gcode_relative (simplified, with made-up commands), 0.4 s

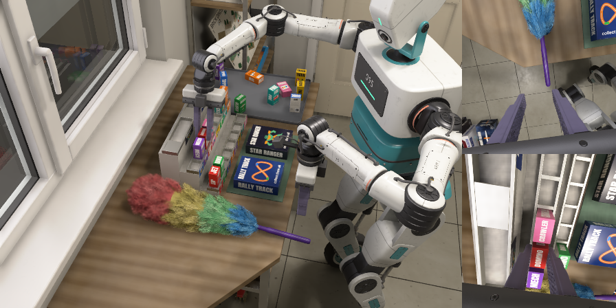R 607 -182 144, 9 18 -98, -90 44 0, 27. L 397 222 197, 0 0 -100, -45 -89 0, 50. Base. Camera 784 1121 1255, -15 -72 -67, -98 21 -1

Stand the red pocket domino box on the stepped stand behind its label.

T1 G91 G1 X0.0 Y0.0 Z-0.6 A0.0 B0.0 C0.0 S38.1
